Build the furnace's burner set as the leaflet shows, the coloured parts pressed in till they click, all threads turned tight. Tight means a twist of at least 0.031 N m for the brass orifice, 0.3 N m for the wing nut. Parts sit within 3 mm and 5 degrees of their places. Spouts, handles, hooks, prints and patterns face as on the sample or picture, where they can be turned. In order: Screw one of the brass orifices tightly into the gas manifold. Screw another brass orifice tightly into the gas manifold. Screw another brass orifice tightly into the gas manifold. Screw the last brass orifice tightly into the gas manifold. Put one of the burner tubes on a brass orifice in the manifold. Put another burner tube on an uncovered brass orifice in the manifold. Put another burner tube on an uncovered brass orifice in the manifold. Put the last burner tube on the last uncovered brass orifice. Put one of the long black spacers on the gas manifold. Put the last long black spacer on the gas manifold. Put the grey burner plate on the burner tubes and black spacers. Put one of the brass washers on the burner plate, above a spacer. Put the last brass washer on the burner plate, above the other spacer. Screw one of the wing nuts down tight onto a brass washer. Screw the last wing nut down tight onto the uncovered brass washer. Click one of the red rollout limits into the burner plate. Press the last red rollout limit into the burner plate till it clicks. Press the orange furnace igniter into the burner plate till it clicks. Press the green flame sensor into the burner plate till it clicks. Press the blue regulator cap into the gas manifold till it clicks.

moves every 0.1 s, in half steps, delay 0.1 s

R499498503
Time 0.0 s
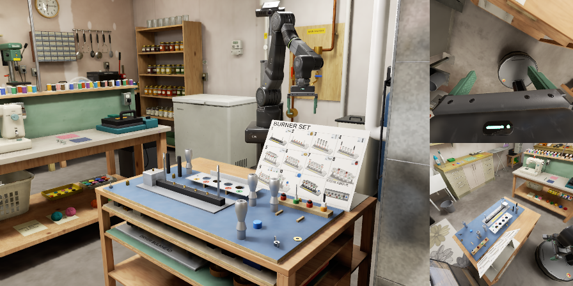C513 R601565680500600500402500520110e589452754

E491504
E468513
E436526
E403539
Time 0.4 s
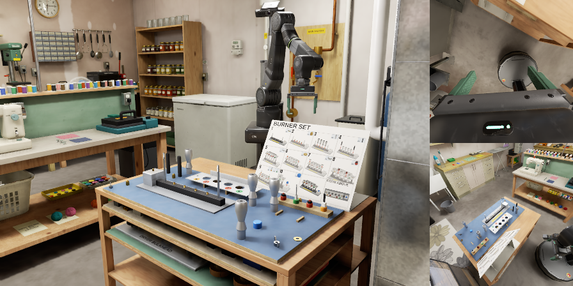C513 R601565680500600500402500520110e589452754

E377549
E363555
E363555
E377549
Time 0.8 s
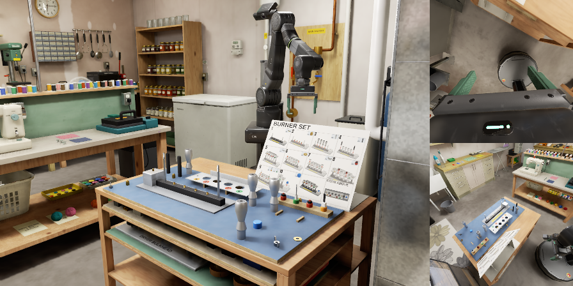C513 R601565680500600500402500520110e589452754

E403539
E438525
hold
hold
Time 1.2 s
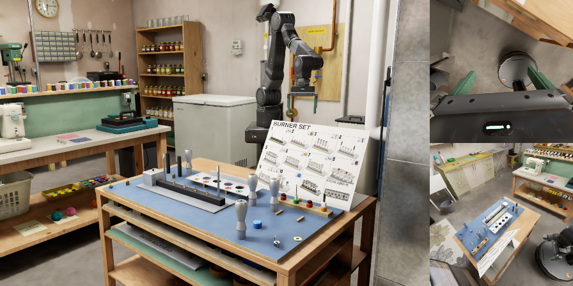C513 R601565680500600500402500520110e589452754

hold
hold
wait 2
R481496502500500500460
R462490504500500500460
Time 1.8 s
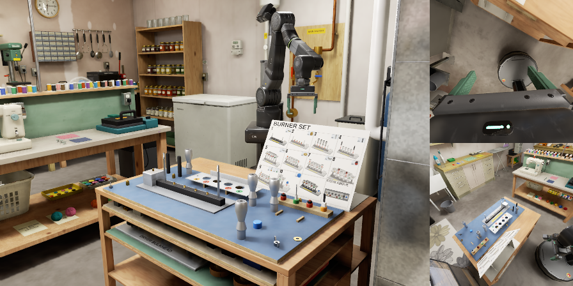C513 R601565680500600500402500520110e589452754

R439482505500500500460
R421476507500500500460
R408474508500500500460
R404474509500500500460
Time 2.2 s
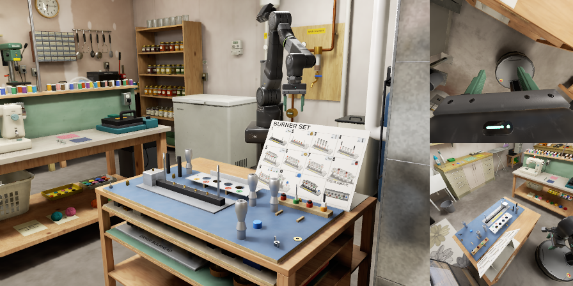C513 R589561681500600500402500520059e584450757

R404474507502500500475
R404474507
R404474507
R404472507
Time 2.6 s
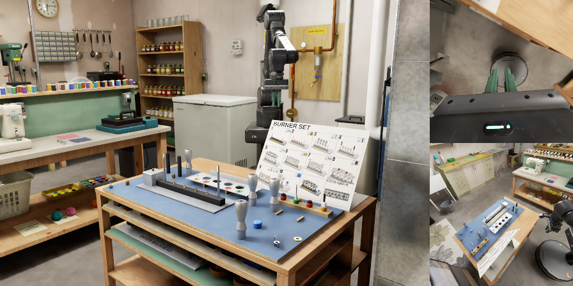C513 R568556683501600501402501520013e578449761

R404472507
R404474507
R404474507
R406474508502500500500
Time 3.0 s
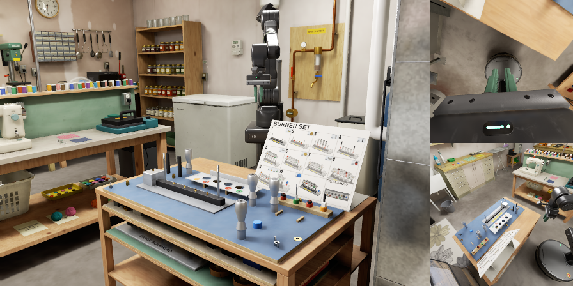C513 R545549684501600501402500520013e571449761

R412476509
R421478507
R441482505
R462488504
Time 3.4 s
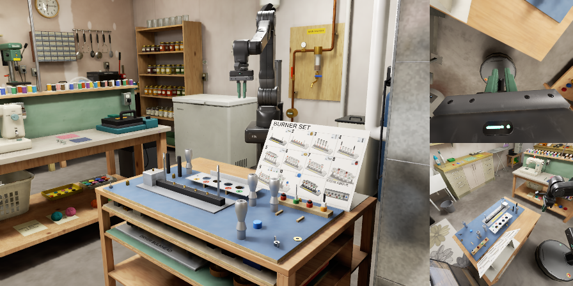C513 R528545686501600502402501520013e567449760

R483494502
R496498501
hold
hold
hold
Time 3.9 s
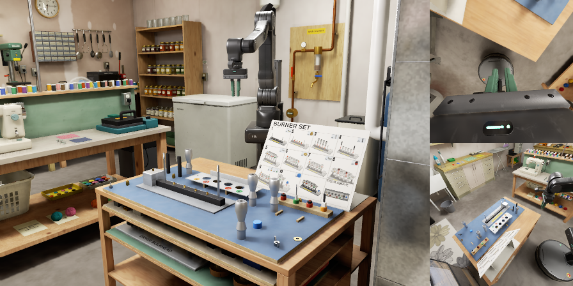C513 R522543686501600502402500520013e565450759

hold
R502498502
R503498503
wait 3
B499499501
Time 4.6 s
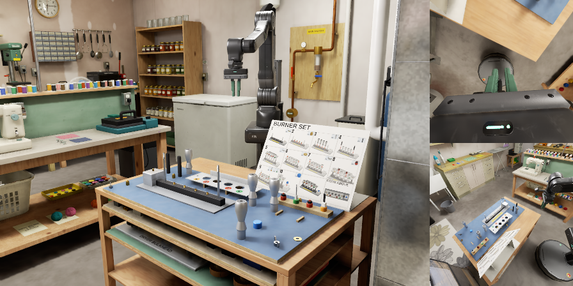C513 R523543686501600502402500520013e566450759

B498494505
R500498502 B496488511
B494481517
B491475522
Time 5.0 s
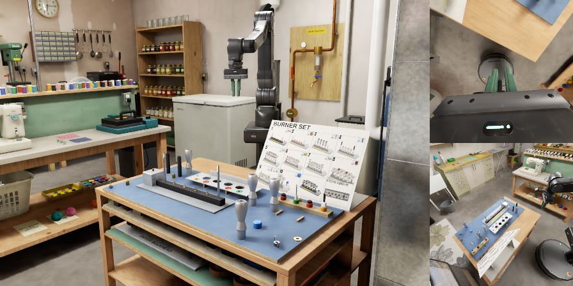C513 R522543686500600502402500518013e564450760

B489469527
B487464533
B486459538
B485454542
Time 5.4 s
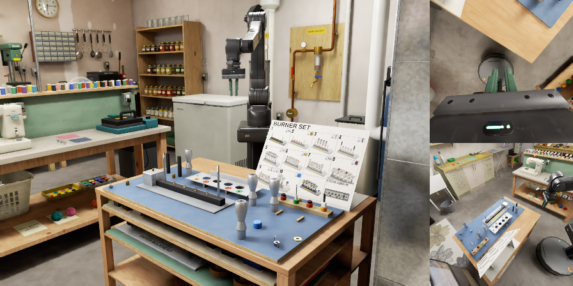C513 R519543690500600502400500507013e552450768

B484449546
B482444550
B481441553
B480438555
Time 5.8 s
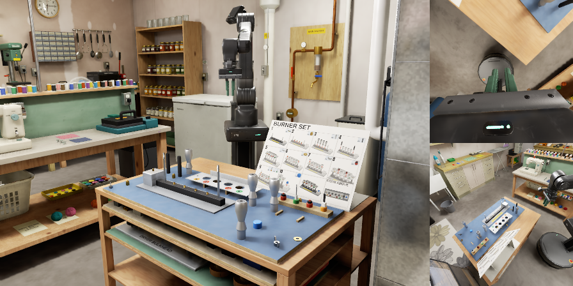C513 R514543694500600502400500492013e535450776

B480436558
B479433560
B479432561
B479431561
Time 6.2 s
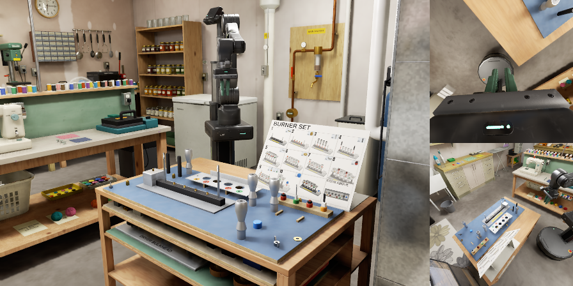C513 R508543698500600502403500474013e514450783

B479431562
B478432562
B479433560
B479434559
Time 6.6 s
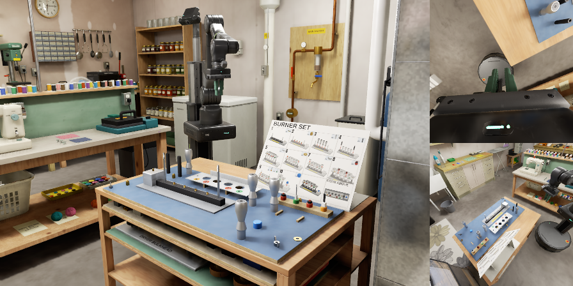C513 R500543701499600502410500457013e490450785

B480436557
B481439555
B482443551
B482447548
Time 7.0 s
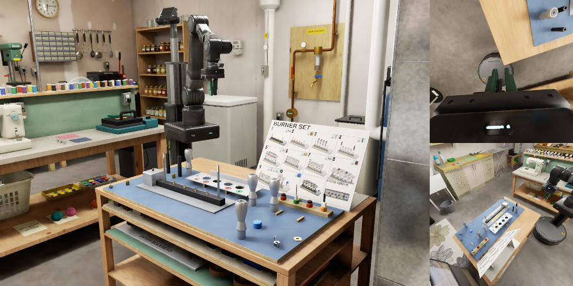C513 R494543702499600502417500444013e474450784

B484451544
B485455540
B487461536
B488467531
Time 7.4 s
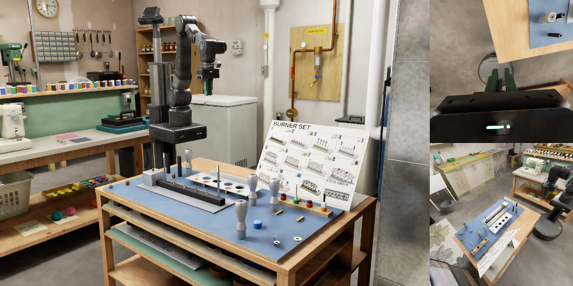C513 R488543702499600502425500433013e457450781

B490472525
B492478520
B495484514
B497491509
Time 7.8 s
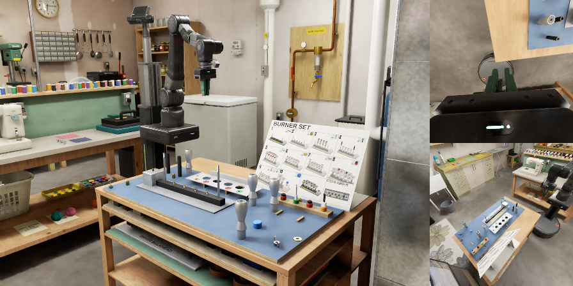C513 R485543702499600501430500428013e447450778

B499496503
B500496500
B500491500
B500484501
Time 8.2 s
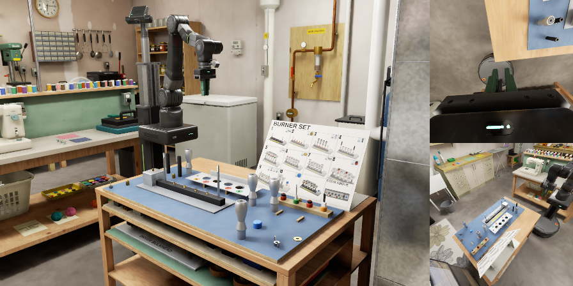C513 R485543701499600501431500428013e445450777

B499477501
B499471501
B500466502
B500461502
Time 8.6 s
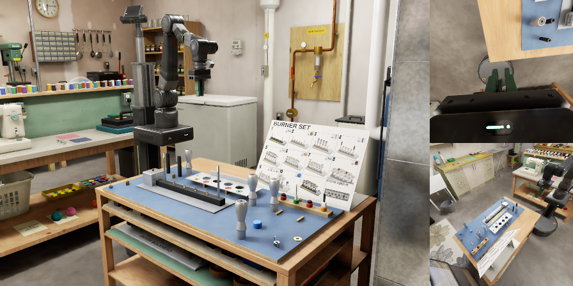C513 R477543694499600501431500427013e439450770

B500455502
B500450502
B500446502
B500442502
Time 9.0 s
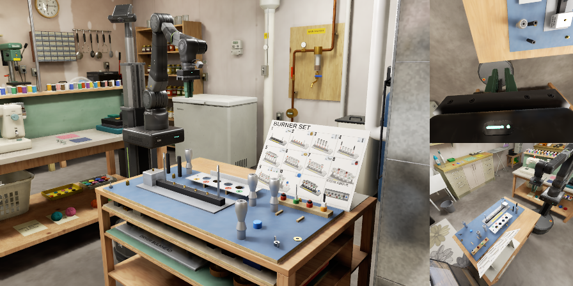C513 R462543677499600501432500427013e422450752

B499439503
B499435503
B500433503
B500430503
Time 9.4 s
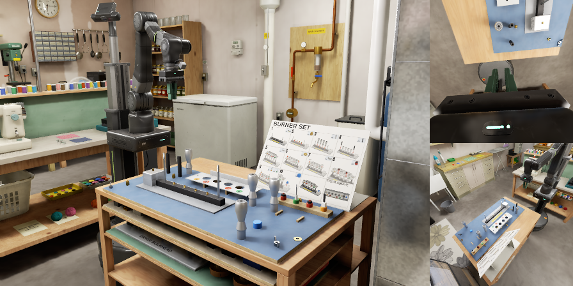C513 R446543660499600501432500426013e408450737

B500429503
B500428503
B500427503
B499427503
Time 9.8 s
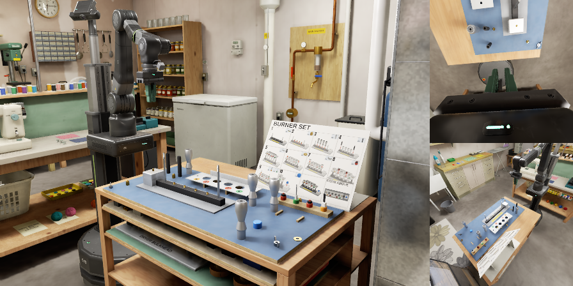C513 R426543638499600501433500426013e387450715

B499428503
B500429503
B500431503
B500433502
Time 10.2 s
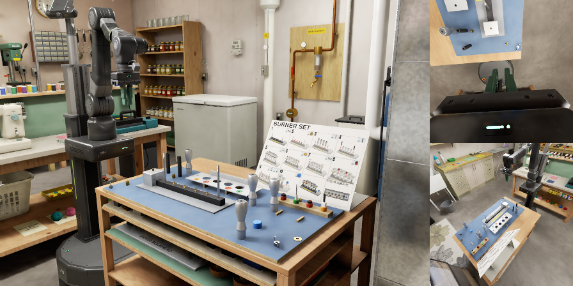C513 R405543615499600501434500425013e366450691

B499436502
B499439503
B500443503
B500447502
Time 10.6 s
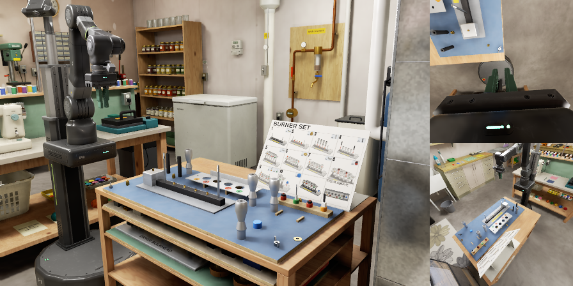C513 R386543592499600501434500424013e343450666

B500452502
B500457502
B500462501
B500467501
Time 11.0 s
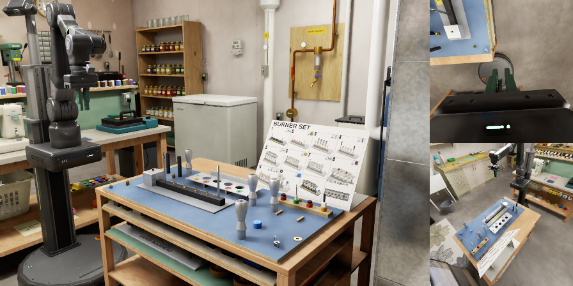C513 R373543578499600501435500424013e331450651

B500473501
B500480501
B499486501
B500492501
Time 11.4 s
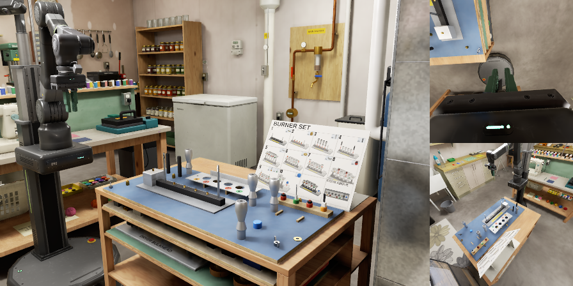C513 R368543571499600501435500424013e325450645

B500496501
B500496505
B501491513
B502484521
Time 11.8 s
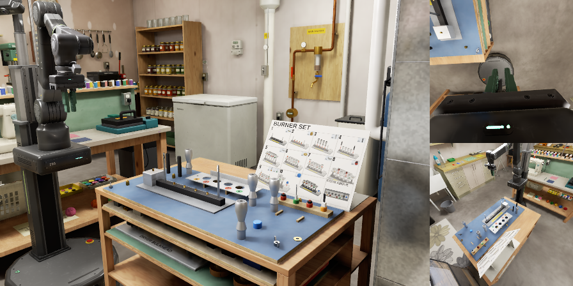C513 R368543571499600501436500423013e324450643

B502478528
B502473536
B504469543
B505464549
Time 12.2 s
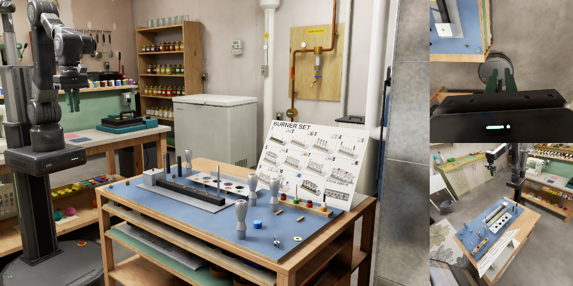C513 R372543570498600501445500416013e321450637

B505460555
B505456561
B506452566
B508449570
